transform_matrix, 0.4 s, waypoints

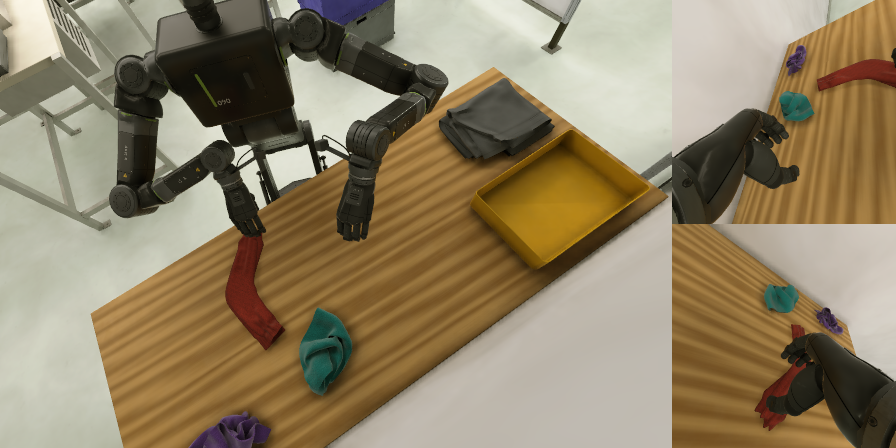R 336 -43 959, 0 0 -100, 99 13 0, 64, tips 15 7 124, 21 86 125, 4 86 125, -12 86 122, -28 89 109. L 464 228 1068, 0 0 -100, -85 53 0, 45, tips 15 -17 125, 21 -77 125, 4 -77 125, -13 -76 121, -27 -79 109. Base. Camera 793 224 1786, -42 -5 -91, 18 97 -14
right matrix: -0.130 0.991 -0.001 0.336 0.991 0.130 -0.001 -0.043 -0.001 -0.001 -1.000 0.959; gripper: 0.064; thumb: 0.015 0.007 0.124; index: 0.021 0.086 0.125; middle: 0.004 0.086 0.125; ring: -0.012 0.086 0.122; little: -0.028 0.089 0.109
left matrix: -0.530 -0.848 0.002 0.464 -0.848 0.530 -0.001 0.228 0.000 -0.002 -1.000 1.068; gripper: 0.045; thumb: 0.015 -0.017 0.125; index: 0.021 -0.077 0.125; middle: 0.004 -0.077 0.125; ring: -0.013 -0.076 0.121; little: -0.027 -0.079 0.109
base: 0.000 0.000 0.000

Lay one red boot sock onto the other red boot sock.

right matrix: 0.318 0.946 0.057 0.319 0.948 -0.317 -0.018 -0.126 0.001 0.060 -0.998 0.836; gripper: 0.063; thumb: 0.015 0.008 0.124; index: 0.021 0.085 0.125; middle: 0.004 0.085 0.125; ring: -0.012 0.087 0.122; little: -0.028 0.090 0.109
left matrix: -0.531 -0.848 0.002 0.464 -0.848 0.531 -0.001 0.228 0.000 -0.002 -1.000 1.068; thumb: 0.015 -0.016 0.124; index: 0.021 -0.076 0.125; middle: 0.005 -0.077 0.125; ring: -0.013 -0.077 0.122; little: -0.028 -0.079 0.110
